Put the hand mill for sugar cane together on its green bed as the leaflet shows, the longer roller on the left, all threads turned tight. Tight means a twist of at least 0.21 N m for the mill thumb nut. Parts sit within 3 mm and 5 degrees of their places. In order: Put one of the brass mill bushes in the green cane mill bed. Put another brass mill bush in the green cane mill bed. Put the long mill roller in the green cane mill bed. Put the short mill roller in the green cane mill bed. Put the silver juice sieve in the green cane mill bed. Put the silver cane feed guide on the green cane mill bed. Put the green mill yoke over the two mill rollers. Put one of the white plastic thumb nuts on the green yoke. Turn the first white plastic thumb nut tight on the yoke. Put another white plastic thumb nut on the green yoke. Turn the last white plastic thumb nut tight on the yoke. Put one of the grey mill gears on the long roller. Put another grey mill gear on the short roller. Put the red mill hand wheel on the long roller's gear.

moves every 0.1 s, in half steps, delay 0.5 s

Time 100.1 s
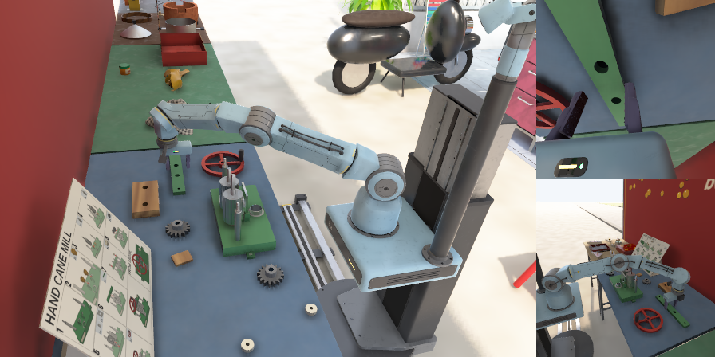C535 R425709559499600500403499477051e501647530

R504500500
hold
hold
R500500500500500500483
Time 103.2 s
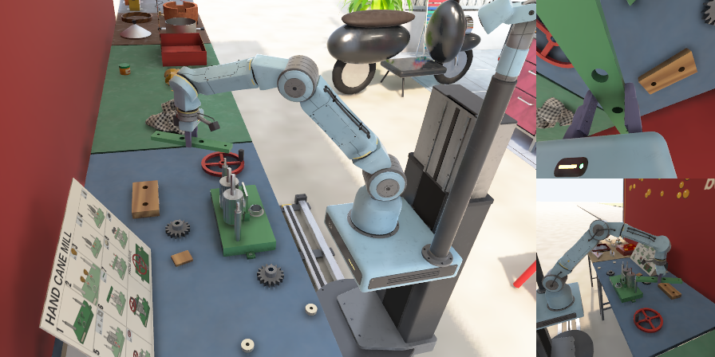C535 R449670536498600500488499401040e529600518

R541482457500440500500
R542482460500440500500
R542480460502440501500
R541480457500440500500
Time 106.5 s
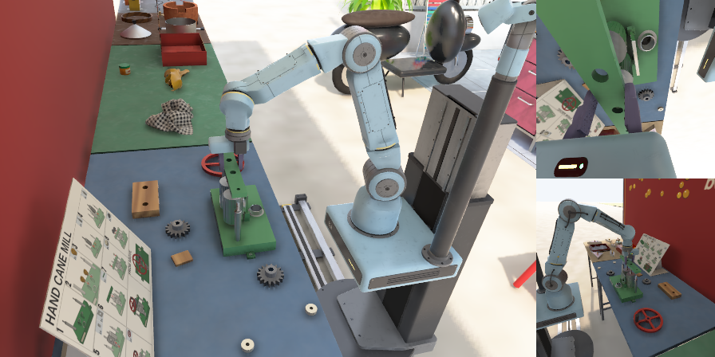C535 R488666498502600498597499524040e560581514

hold
hold
hold
R500498500
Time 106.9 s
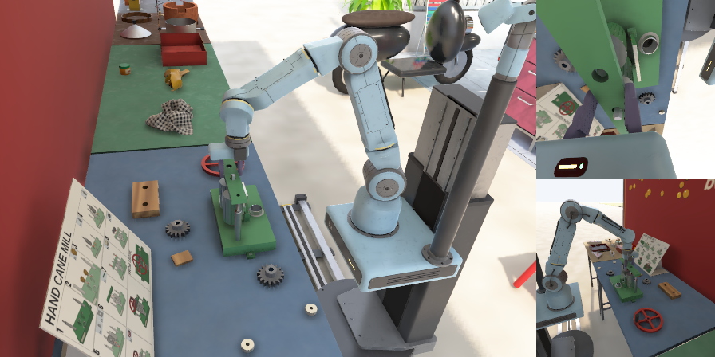C535 R488670498502600498597499524040e558582514

R500500500
R500502500
R501504498
R501508498
R500512500
R502516501
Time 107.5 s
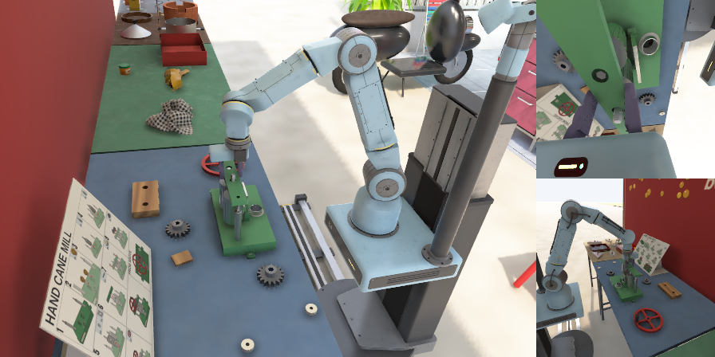C535 R488671498502600498597499524040e558582514

R502516501
R500518500
R500520500
R500516500
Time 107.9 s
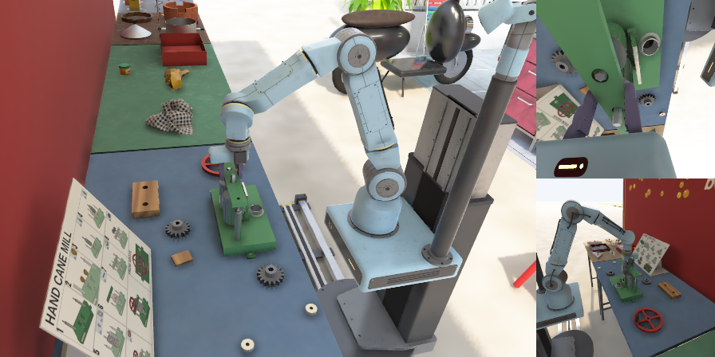C535 R488673498502600498597499524040e557582514

R500510500
hold
hold
R500508500501500498510
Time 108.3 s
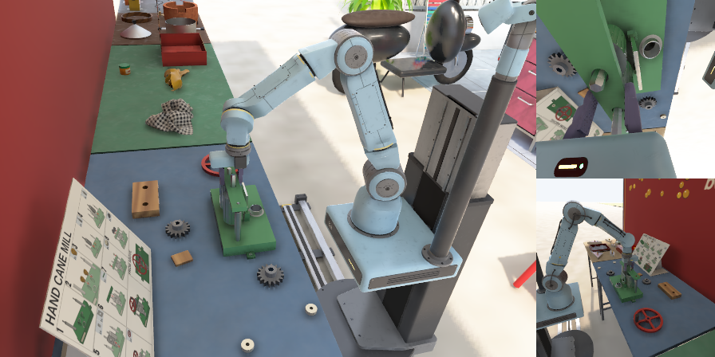C535 R488677498502600498597499524040e555583514

hold
R500504500500500500500
hold
R503498499
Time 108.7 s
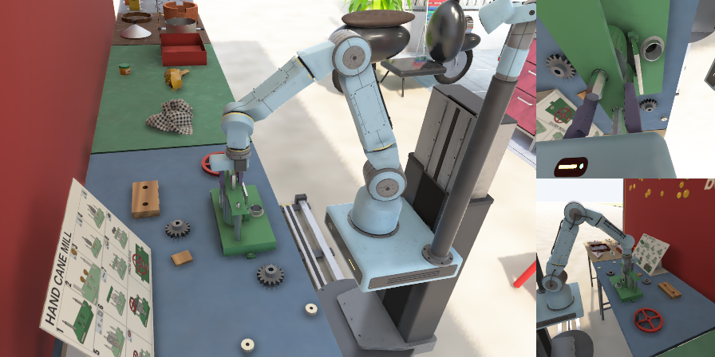C535 R488679498502600498597499524040e555583514

R504498500
R504498500
hold
hold
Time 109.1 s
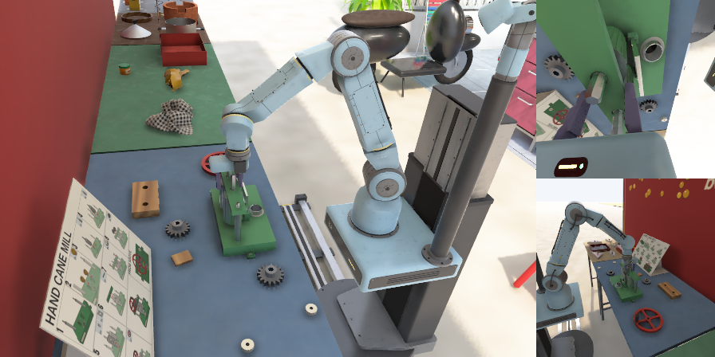C535 R488679498502600498597499524050e554584514

R500492500
R500482500
R501464498500502500500
R501448494500504500496
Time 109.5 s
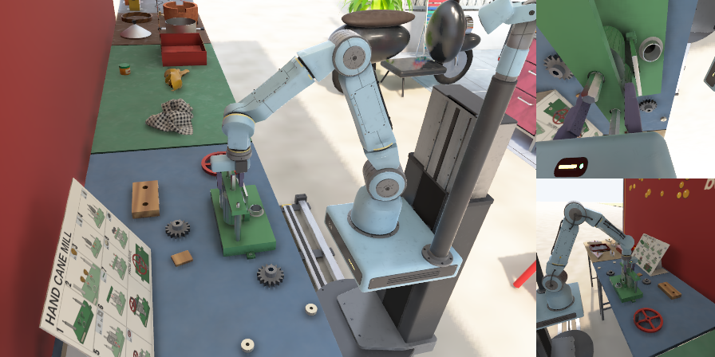C535 R489679498502600498597499524050e555583514

R502436482500508500500
R503432469500514500500
R505444451500524500500
R507464432500536500500
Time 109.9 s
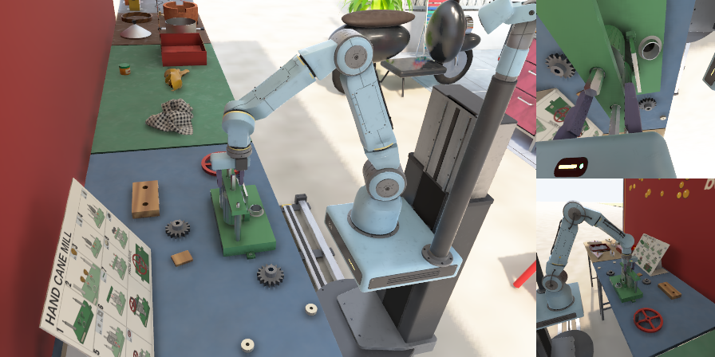C535 R489674498502600498597499523050e557582514

R506492414500544500500
R507514405500548500500
R508528401500548500500
R509534399500550500500
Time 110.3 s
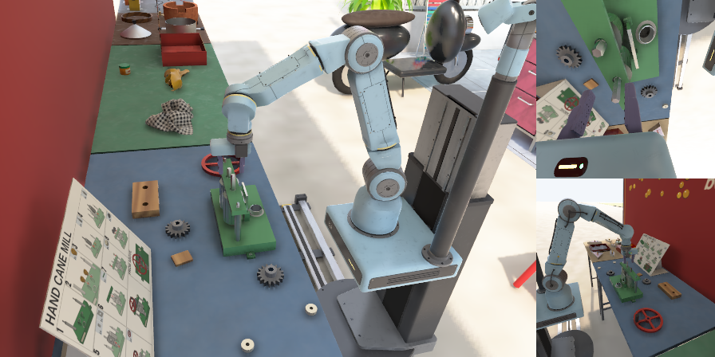C535 R490661489501600498600499508046e563580512

R509538399500550500500
R509540402500550500500
R508542404500550500500
R507542405500548500500
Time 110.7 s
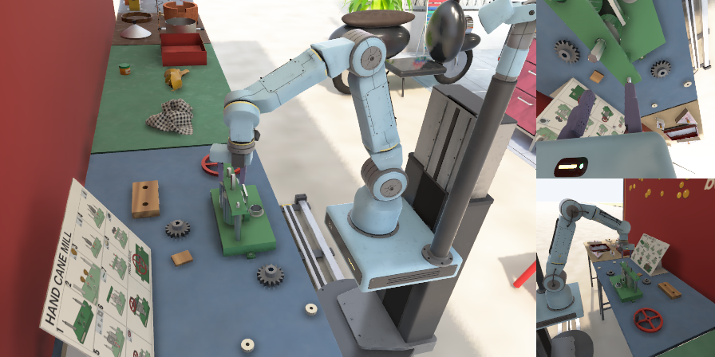C535 R491663472501600498597499478046e560582505

R508546404498548499500
R508546404499548502500
R510546405500548500500
R510546405500548500500
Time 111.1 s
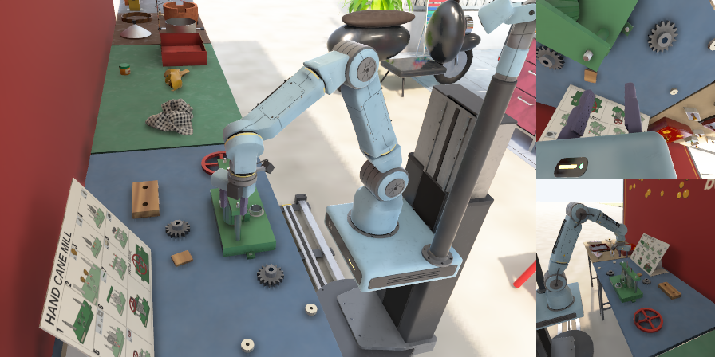C535 R494672450500600499583499444046e554586494

R508548408500548500500
R510548405498548499500e496548420
R509548407498548499500e499552419
R509546407500548500500e498556423
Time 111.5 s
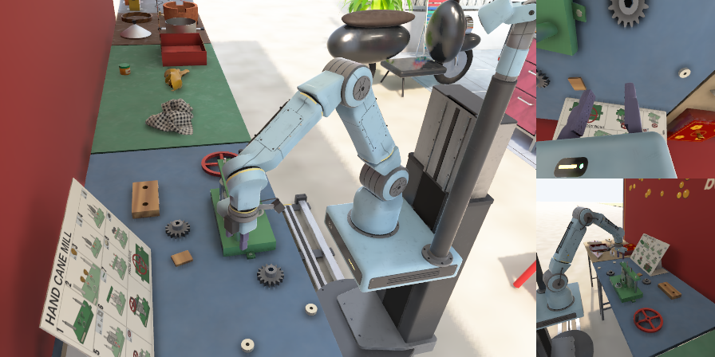C535 R496683427500600499554499416046e549593480

R509548407500548500500
R510548409500544500500
R507542424499538502500
R506538442497530501500
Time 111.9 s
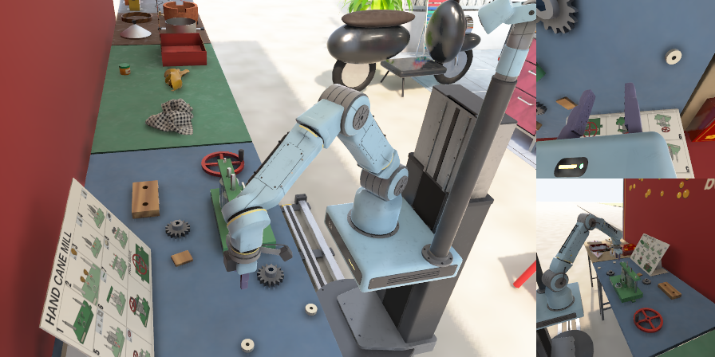C535 R498692409500600499525499403046e548603463

R503528464498518499500
R500518481500508500500
R501508491
hold
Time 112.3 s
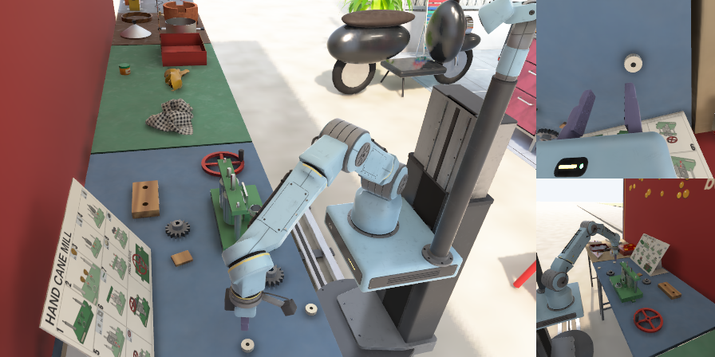C535 R500703389500600500488500401046e548617447

hold
hold
hold
R501508506500502500500
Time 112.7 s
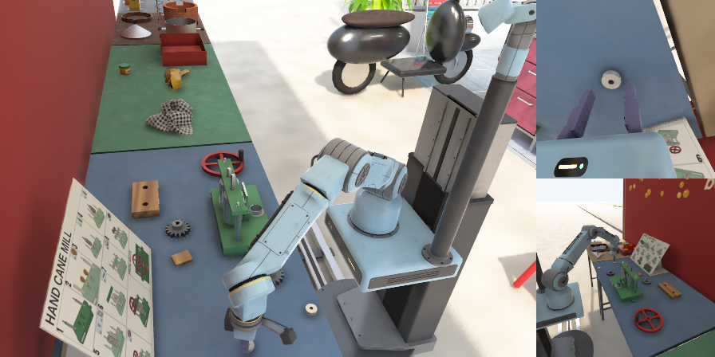C535 R500706385500600500482500402046e548623443

R502516508500502500492
R500522507500502500500
R500526504
R501524503
R502516501500500500495
R501508503
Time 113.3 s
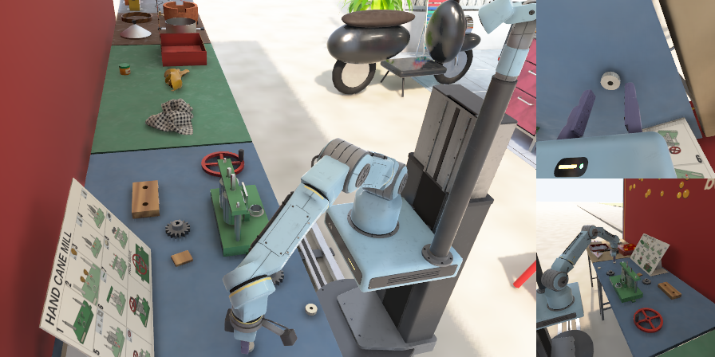C535 R500708386500600500482500402045e548622443

R501502506
hold
hold
hold
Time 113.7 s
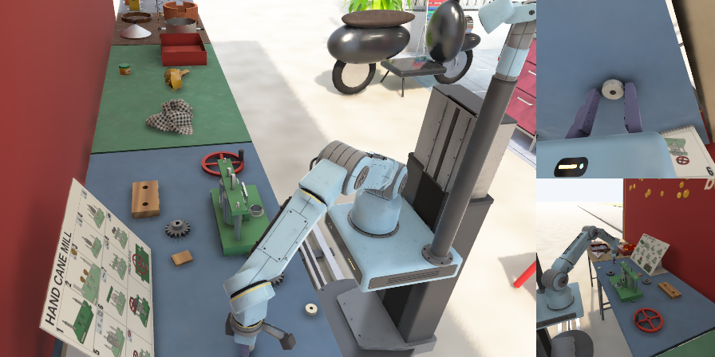C535 R500713387500600500481500402036e547624443

R500500500500500500483
hold
hold
hold
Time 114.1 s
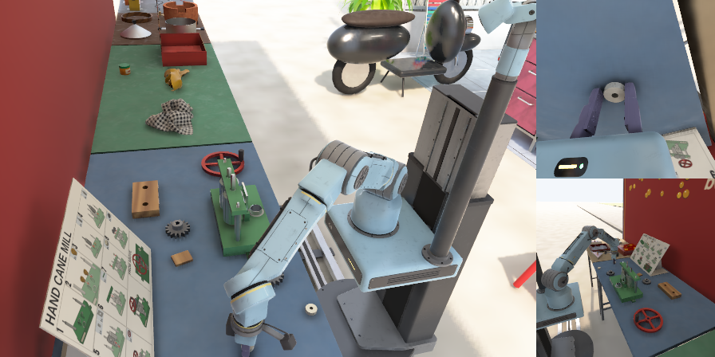C535 R501713387500600500481500402033e547623443

hold
hold
hold
hold
R499492502
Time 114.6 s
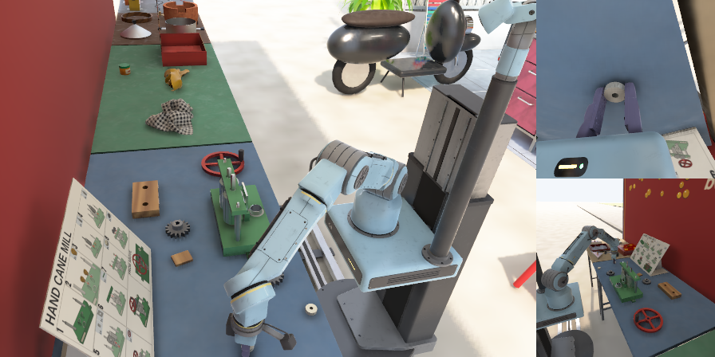C535 R501713387500600500481500402027e547623443

R500482504
R498470518500496500500
R496460533500492500500
R492448554500490500500
R490444572500486500500
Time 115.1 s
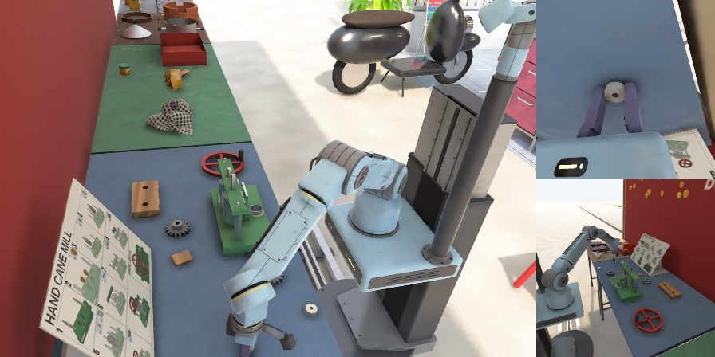C535 R501713387500600500481500402026e547623443

R489444585500482500500
R490444591501482498500
R490446591501482498500
R489446592501480498500
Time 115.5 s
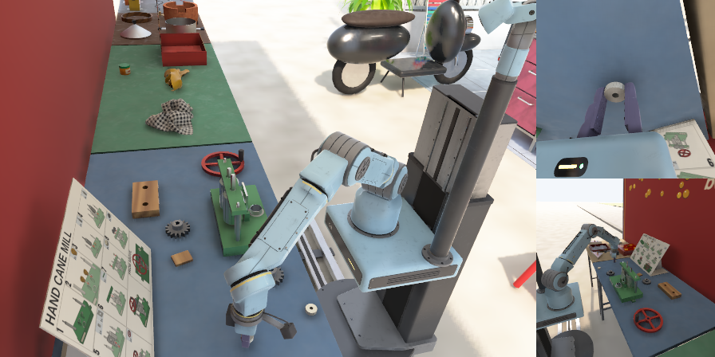C535 R500706393500600500485500401026e548615449

R489444592500480500500
R490444591502480501500
R489446592503480499500
R489448590501482498500
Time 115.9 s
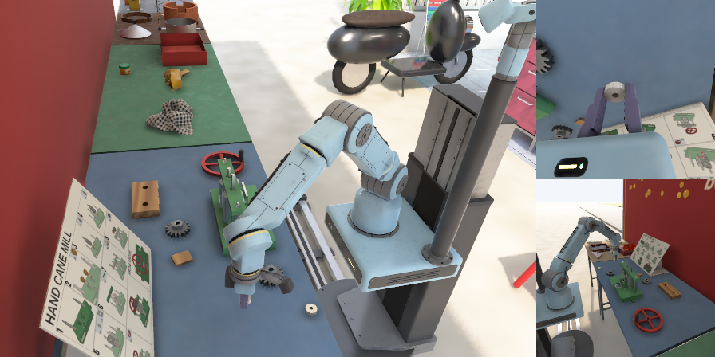C535 R498693411500600499498499400026e549602464

R489446592500482500500
R491448593500480500500
R489458592501480498500
R488472587503482499500
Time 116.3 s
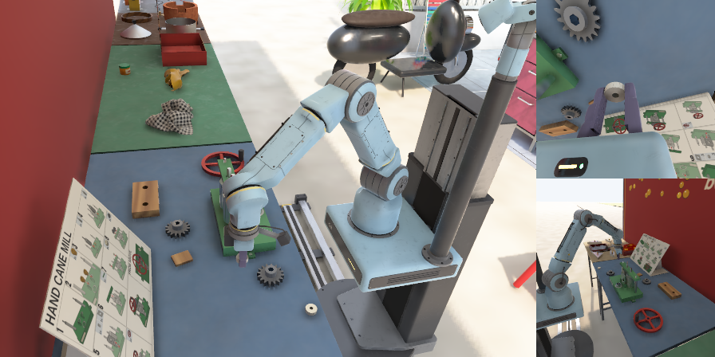C535 R495681431500600499513499401026e553592478

R490490572502486501500
R494504558500488500500
R496512533
R498512515500496500500
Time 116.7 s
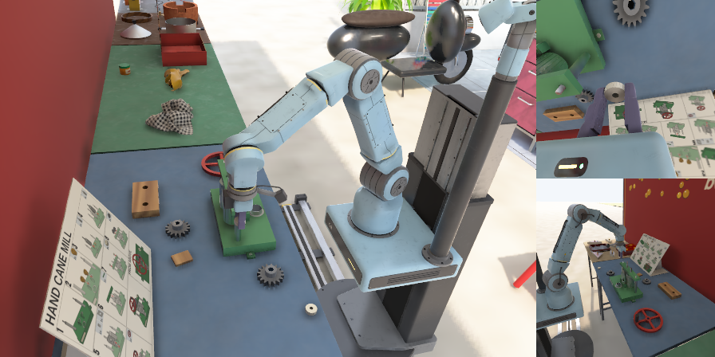C535 R493669453501600499529499404026e557585491

R500508504
hold
hold
hold
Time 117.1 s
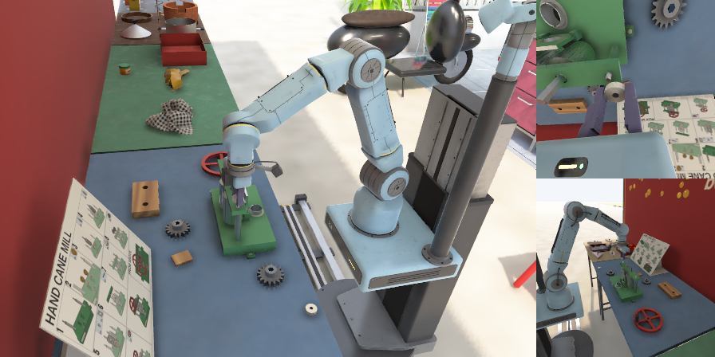C535 R491669465501600499537499407026e558583497

hold
R501502498
R503504499
R504506500
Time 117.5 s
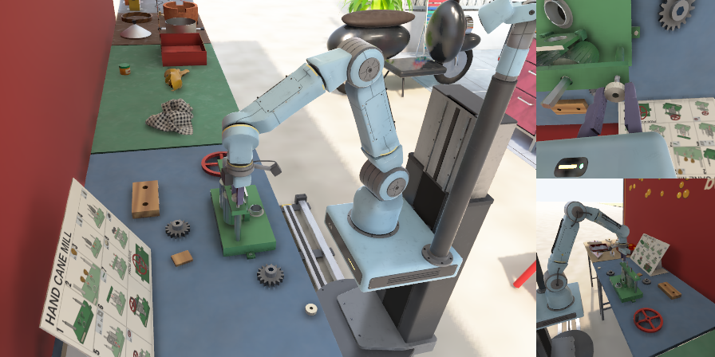C535 R491670466501600500538499408026e558583497

R502506501499500502500
R500506500
R500504500
R500506500
R500506500
R500506500
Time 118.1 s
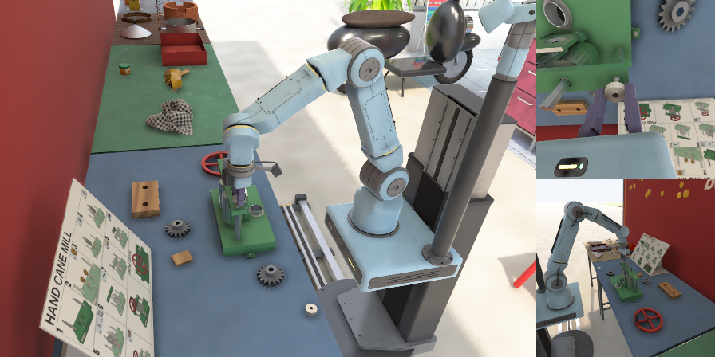C535 R492671466500600499538499408026e558583497

hold
hold
hold
R500504500
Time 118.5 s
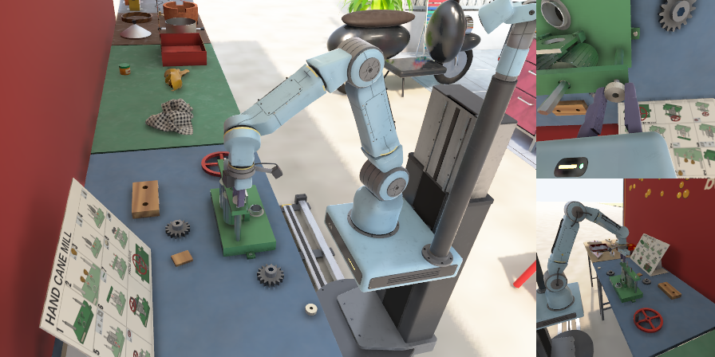C535 R492672466500600499538499408026e558583497

R500506500
R500508500
R500506500
hold
hold
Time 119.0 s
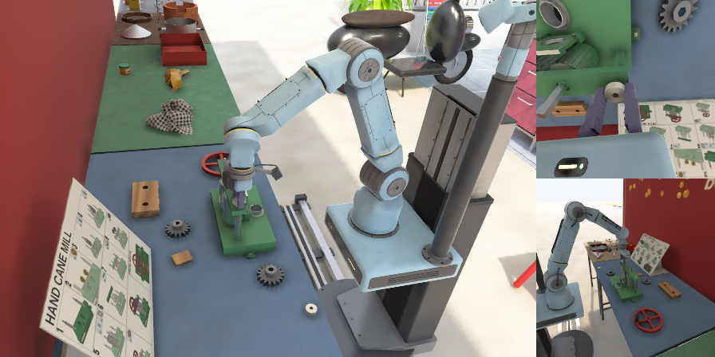C535 R492673466500600499538499408026e558584497

R498504499500522500500
R495502497500548500500
R492502497500576500500
R489502498500596500500
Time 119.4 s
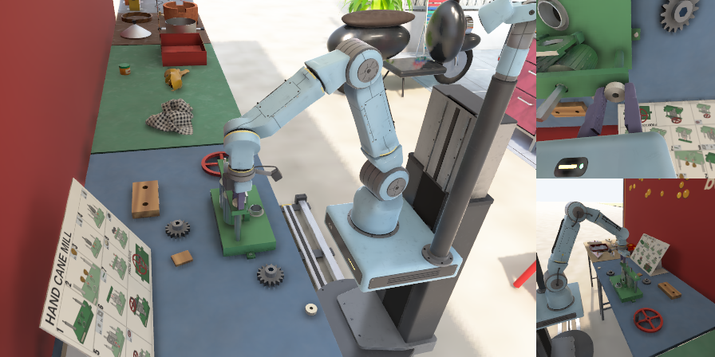C535 R492674466500600499538499408026e557584496

R487502501500608500500
R489502503500608500500
R490502505497608501500
R491502506497608501500
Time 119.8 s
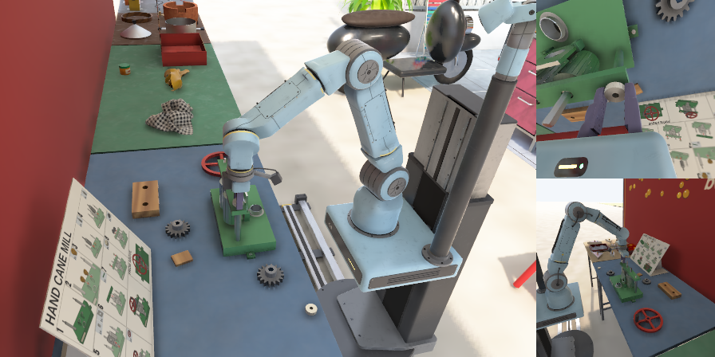C535 R491674466500600499507499400026e557584495

R493502507497608501500
R495502508497608501500
R498502511497608501500
R500502512497608501500
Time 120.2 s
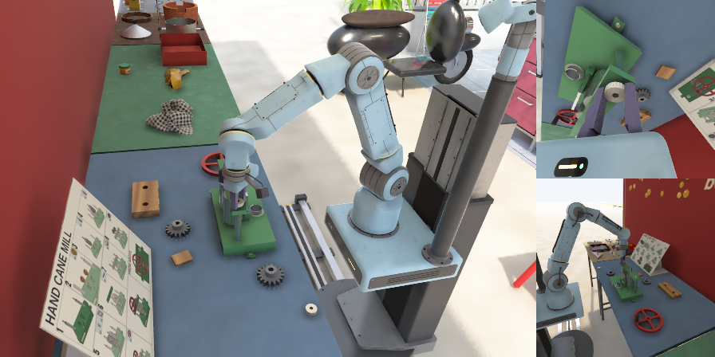C535 R488674467500600500426500433026e557585490

R503502511499610502500
R504502509499608502500
R506502509499608502500
R507502507499608502500
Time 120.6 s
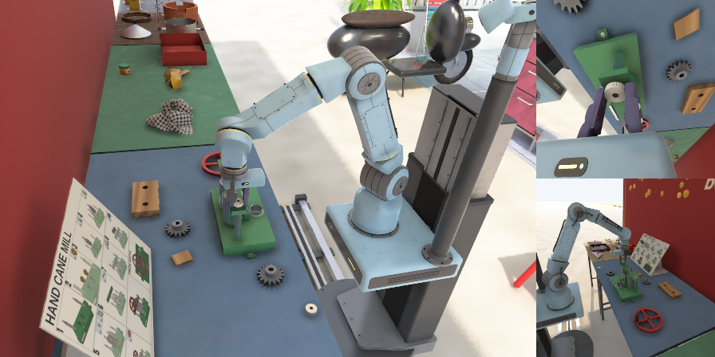C535 R487674469500600501400500496026e558586486

R510502504499606502500
R511502502499602502500
R509502501499586502500
R507502500499564502500e514510466
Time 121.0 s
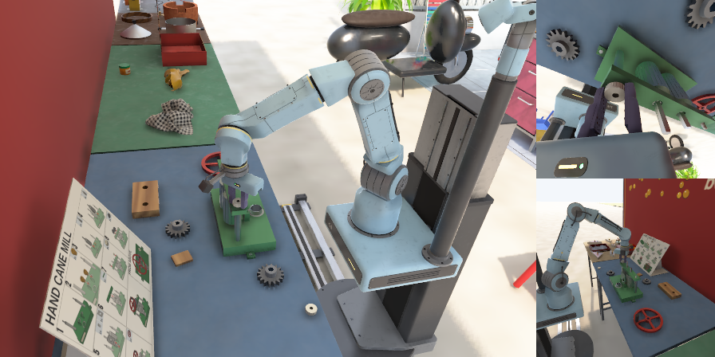C535 R488674472501600501429500570026e560587481

R504502498499534502500
hold
hold
R499502497500500500515
